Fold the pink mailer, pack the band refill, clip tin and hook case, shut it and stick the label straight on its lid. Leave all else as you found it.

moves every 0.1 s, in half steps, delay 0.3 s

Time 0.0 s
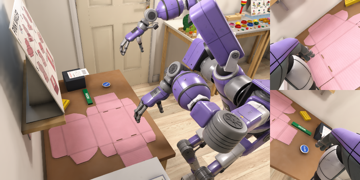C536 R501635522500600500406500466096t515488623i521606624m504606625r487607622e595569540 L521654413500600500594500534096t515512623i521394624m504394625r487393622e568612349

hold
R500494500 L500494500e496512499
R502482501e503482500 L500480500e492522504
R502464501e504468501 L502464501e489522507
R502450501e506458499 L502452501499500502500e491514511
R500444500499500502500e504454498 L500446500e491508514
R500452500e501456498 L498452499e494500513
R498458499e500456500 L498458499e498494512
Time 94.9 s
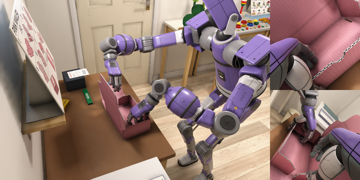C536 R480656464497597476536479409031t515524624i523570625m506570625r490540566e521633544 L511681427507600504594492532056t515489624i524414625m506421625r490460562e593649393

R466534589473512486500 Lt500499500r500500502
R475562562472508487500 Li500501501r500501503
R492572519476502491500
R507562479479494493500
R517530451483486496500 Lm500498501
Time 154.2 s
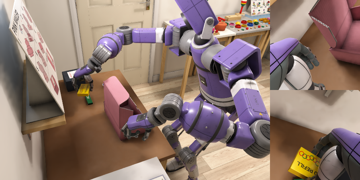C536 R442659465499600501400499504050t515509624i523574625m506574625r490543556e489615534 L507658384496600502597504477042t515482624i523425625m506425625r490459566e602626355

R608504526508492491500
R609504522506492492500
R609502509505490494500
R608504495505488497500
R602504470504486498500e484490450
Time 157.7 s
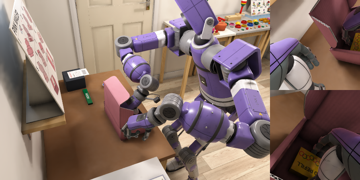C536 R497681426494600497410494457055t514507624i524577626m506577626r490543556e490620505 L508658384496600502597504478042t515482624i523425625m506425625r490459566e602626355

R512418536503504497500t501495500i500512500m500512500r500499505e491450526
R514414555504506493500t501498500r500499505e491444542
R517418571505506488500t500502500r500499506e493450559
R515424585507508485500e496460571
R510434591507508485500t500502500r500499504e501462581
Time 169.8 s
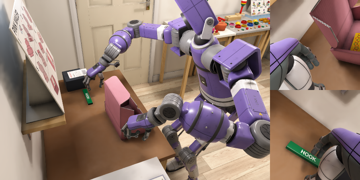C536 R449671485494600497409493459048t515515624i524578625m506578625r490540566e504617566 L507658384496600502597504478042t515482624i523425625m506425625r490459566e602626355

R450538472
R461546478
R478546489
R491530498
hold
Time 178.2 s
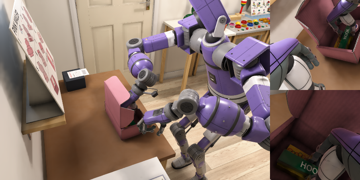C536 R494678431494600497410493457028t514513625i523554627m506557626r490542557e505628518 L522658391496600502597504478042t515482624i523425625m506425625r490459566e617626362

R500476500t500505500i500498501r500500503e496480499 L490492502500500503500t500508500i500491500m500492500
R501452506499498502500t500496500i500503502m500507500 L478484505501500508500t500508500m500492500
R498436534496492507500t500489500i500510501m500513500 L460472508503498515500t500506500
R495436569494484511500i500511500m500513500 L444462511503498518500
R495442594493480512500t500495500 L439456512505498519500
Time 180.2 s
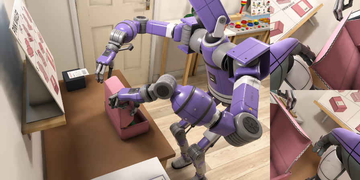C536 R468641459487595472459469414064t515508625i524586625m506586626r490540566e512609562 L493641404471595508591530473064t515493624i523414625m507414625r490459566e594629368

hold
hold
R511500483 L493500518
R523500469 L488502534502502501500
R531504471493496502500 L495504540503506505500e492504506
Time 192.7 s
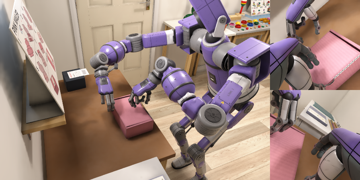C536 R474661436506596474525473407046t515516624i524576625m506577625r490540566e504623530 L512661439503600501597497522044t515482624i524424626m506423626r490459566e573632381

R484504580480532499500t500501500i500499500m500499500 L486496473502542501500
R486510579482532500500t500507499i499497500m500497499r500501499 L486496470502540501500
R486512579480534502500t500500499i500501500m500499500r500500501 L484496472502540501500e518484484
R484512580479534503500t500504499i500497499m500497499r500501500 L484496472500540500500
R482510578479534503500t500499501i500501500m500500501r500500501 L484496472499542502500
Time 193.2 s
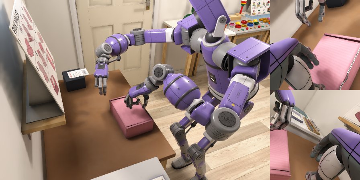C536 R466656455498590457498457410031t515523624i524569625m506569625r490540566e510625555 L508659432502600500599498486044t515482624i524424626m506423626r490459566e581630375

R481510577481534505500e552500566 L486496470500542503500
R479508576481532508500m500501501e551502558 L487496471502542501500
R479508573481532508500t500499500 L486496473500540500500
R479508573481534508500 L484496472500540500500
R478506570482532509500 L486496473500540500500
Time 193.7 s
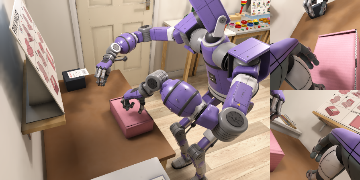C536 R462658475480581444473441424027t515526624i523568625m506568625r490540566e523627576 L504658424501600499587499451044t515482624i524424626m506423626r490459566e584628372

R480508569485530511500 L486498473500538503500
R480508569485532511500 L486498476500536503500
R477508572485534511500 L491498480500530500500
R476508573486534514500 L493498486498522499500
R475512575487534515500 L495498493
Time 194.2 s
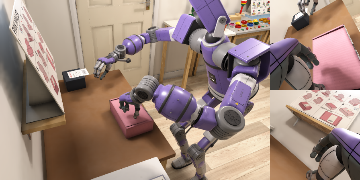C536 R455659493458569441460428444028t515525624i523568625m506568626r490540566e537635586 L500657417500600500565500424044t515482624i524424626m506423626r490459566e581627373

R476518573487534515500e564600457
R474522572486534517500e560606436
R477526566489532517500e552598424 L501502498500500500500
R481524552493526512500e537574430
R488518534495518509500e522550445 L500500500
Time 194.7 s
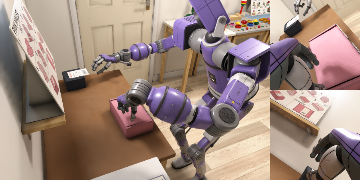C536 R448661512434555450456417466028t515525624i523568625m506568626r490540566e554655583 L499657414500600500552500415044t515482624i524424626m506423626r490459566e578626376

R494510516e511526468
hold
hold
R500500500
R496500499
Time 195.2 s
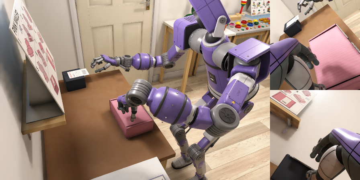C536 R444665525420545461459411480028t515525624i523568625m506568626r490540566e562672568 L499657414500600500552500415044t515482624i524424626m506423626r490459566e578626376

R482502490
R470504483
R464504481
R463506482
R463504482
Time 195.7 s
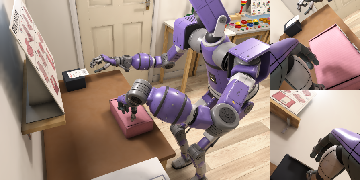C536 R442665524420545461459411480028t515525624i523568625m506568626r490540566e561673567 L499657414500600500552500415044t515482624i524424626m506423626r490459566e578626376

R467504483
R480502489
hold
hold
Rt500504500i500497500m500495500
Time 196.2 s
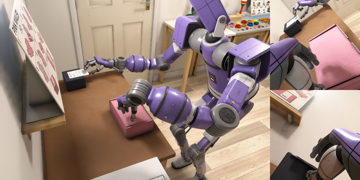C536 R433667520420545461459411480028t515525624i523568625m506568626r490540566e552673560 L499657414500600500552500415044t515482624i524424626m506423626r490459566e578626376

Rt500505500i500496500m500494500
Rt500505500i500496500m500494500
Rt500505500i500495500m500494500
Rt500504500i500496500m500494500
Rt500504500i500495500m500494500
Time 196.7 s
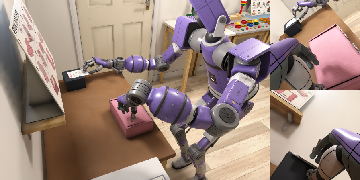C536 R432667519420545461459411480021t515529624i523565625m506563626r490540566e551673560 L499657414500600500552500415044t515482624i524424626m506423626r490459566e578626376

Rt500504500i500495500m500494499
Rt500504500i500495500m500494500
Rt500505500i500495500m500495500
Rt500505500i500495500m500500499
Rt500505500i500495500
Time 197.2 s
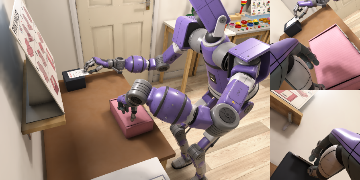C536 R432667519420545461459411480007t515535624i523559625m506555626r490540566e551673560 L499657414500600500552500415044t515482624i524424626m506423626r490459566e578626376

Rt500506500i500495500
Rt500504498i500498499m499495499
Rt500509496i499496497m499493498r500500498
Rt501512495i498494497m499492498r500500497
Ri498495498
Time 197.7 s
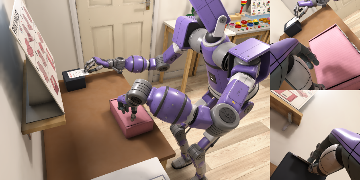C536 R433667519420545461459411480001t515538626i524554627m507555625r490540566e552673560 L499657414500600500552500415044t515482624i524424626m506423626r490459566e578626376

R500500500r500500497
R502488501i499496498r500500497
R503476503499500502500m500494497
R506462505496500507500r500500497
R509450505493500515500m500494497e506512484
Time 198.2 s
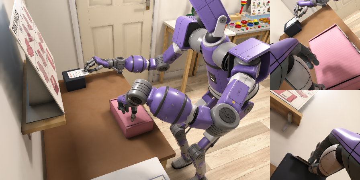C536 R432666519420545461460411480000t515540624i523553625m506553626r490540562e551673560 L499657414500600500552500415044t515482624i524424626m506423626r490459566e578626376

R509446505488500524500e507528451
R509452505487500528500t501509497r500501497
R507464504488500524500
R506474502490500518500
R503486503m499494497r500501499
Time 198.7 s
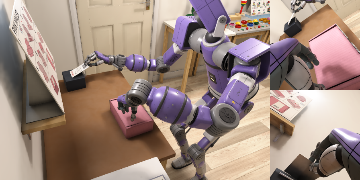C536 R434655520415532459471405486000t515541624i523553625m506552625r490541559e552675557 L499657414500600500552500415044t515482624i524424626m506423626r490459566e578626376

R502496501499500504500
hold
hold
R514494483500500497500
R530486463501500496500
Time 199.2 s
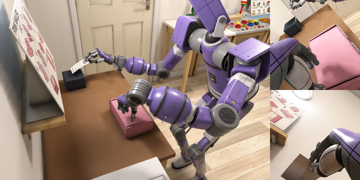C536 R435650521412520457482402491000t515541624i523553625m506551625r490542556e552679547 L499657414500600500552500415044t515482624i524424626m506423626r490459566e578626376

R551480441502500494500
R565480424504500495500
R574486416504500495500
R575490414502500494500
R577496413504500493500e517486542
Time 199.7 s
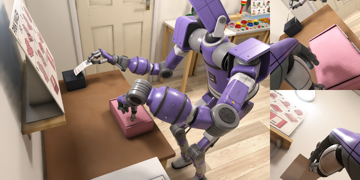C536 R442647512413524458479403490000t515541624i523553625m506551625r490542556e556679550 L499657414500600500552500415044t515482624i524424626m506423626r490459566e578626376

R574500413504500493500e507490526
R573502415504500493500t500508497m500494496r499501500e502496510
R573500415502500494500e498500496
R575500412504500493500e495508481
R572498412504500493500e495514465
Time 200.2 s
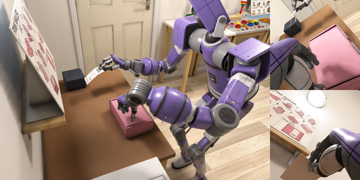C536 R462646490414530459473405487000t515541624i523553625m506551625r490542556e563677559 L499657414500600500552500415044t515482624i524424626m506423626r490459566e578626376

R571498411504498493500e497520451
R572496409504498493500e501524436
R574496410505500491500e507526425
R575494412505500491500e515524416
R574498416505500491500e520518418
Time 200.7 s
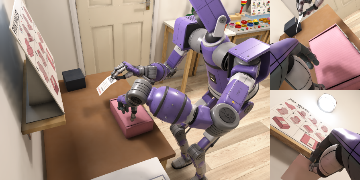C536 R481646467416537460467407485000t515541624i523553625m506551625r489543556e562680553 L499657414500600500552500415044t515482624i524424626m506423626r490459566e578626376

R573502423505498491500e509510432
R554520446e509506466
R529538474e517504496
R514546496e524502515
R512542505
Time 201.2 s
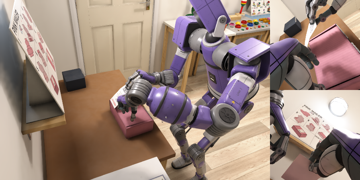C536 R500646446419544462460410481000t515541624i523553625m506551625r489543556e566685533 L499657414500600500552500415044t515482624i524424626m506423626r490459566e578626376

R516542508
R518544510
R519548508e542500519
R515546507e540500515
R509530505
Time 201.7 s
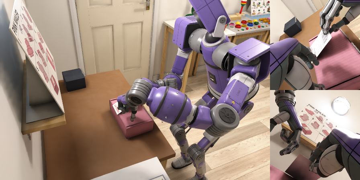C536 R504656445419545462460411481000t515541624i523553625m506551625r489543556e571686535 L499657414500600500552500415044t515482624i524424626m506423626r490459566e578626376

hold
hold
hold
R500500500
hold
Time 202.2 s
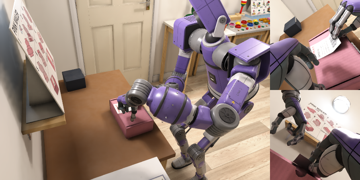C536 R507664446419545461460411481000t515541624i523553625m506551625r489543556e578686539 L499657414500600500552500415044t515482624i524424626m506423626r490459566e578626376

R502500501501498498500
R502498501501494498500
R503498503500490500500
R502498504499490502500
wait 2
Rt499508497i500496499m499493496
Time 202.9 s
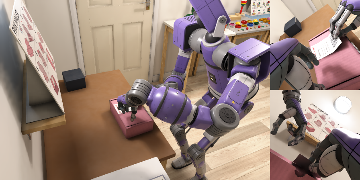C536 R507664447421545459460411479000t515541624i523553625m506551625r489543556e577686541 L499657414500600500552500415044t515482624i524424626m506423626r490459566e578626376

hold
L497500503
L492502516500502500500
L484504536500504500500
L472506562500508500500
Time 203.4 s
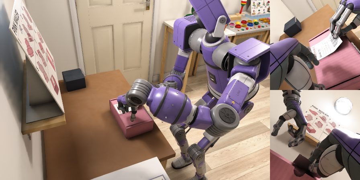C536 R508664447422545457461411478000t515541624i524553625m506551624r489543556e576685543 L499657414500600500552500415044t515482624i524424626m506423626r490459566e578626376

L463508583500512500500
L459512593500512500500e444498552
L464518582500510500500e452500549
L478530555e472510534
L491544526500504503500e492520516
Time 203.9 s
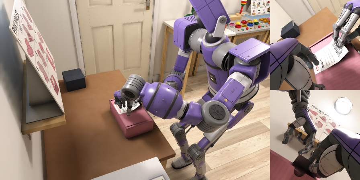C536 R508664447422545457461411478000t515540624i524552625m506551624r489543556e576685543 L493658426500600500547500412044t515482624i524424626m506423626r490459566e570627382

L499542507
L502532501500500500500
R500496500 L501520498
R500492500t500506498i499497499m500495497
Rt500502499i500499499m500498499 Lt500499501
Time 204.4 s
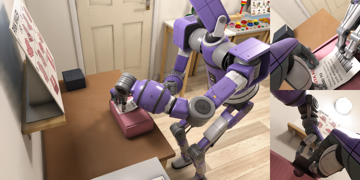C536 R508664447422545457461411478000t515540624i524552625m506551624r489543556e576685543 L488666438499600500542500409044t515483624i524424626m506424625r490459566e564629389

Rt500499500i500501500m500501500
Rt500499500i500502500m500502500
Rt500499500i500503500m500503500
Rt500498500i500503500m500503500 Lm500498501
Rt500494500i500506500m500507500r500499501
